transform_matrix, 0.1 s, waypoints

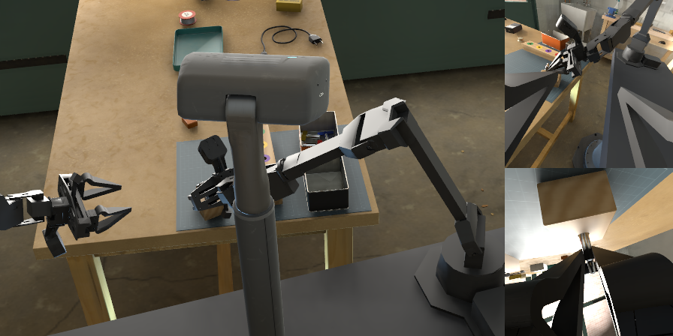R 420 -10 58, 77 30 -56, -36 93 1, 9. L 270 174 207, 16 -94 -29, -99 -16 -4, 66. Camera -980 136 1262, 76 -14 -64, -24 -97 -8
right matrix: -0.529 -0.359 0.769 0.420 -0.196 0.933 0.301 -0.010 -0.826 0.009 -0.564 0.058; gripper: 0.009
left matrix: 0.003 -0.987 0.162 0.270 -0.291 -0.155 -0.944 0.174 0.957 -0.044 -0.288 0.207; gripper: 0.066

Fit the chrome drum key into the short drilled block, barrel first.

right matrix: -0.503 -0.355 0.788 0.419 -0.180 0.935 0.306 -0.010 -0.846 0.011 -0.534 0.057; gripper: 0.004
left matrix: 0.002 -0.987 0.164 0.270 -0.292 -0.157 -0.943 0.174 0.956 -0.046 -0.289 0.207
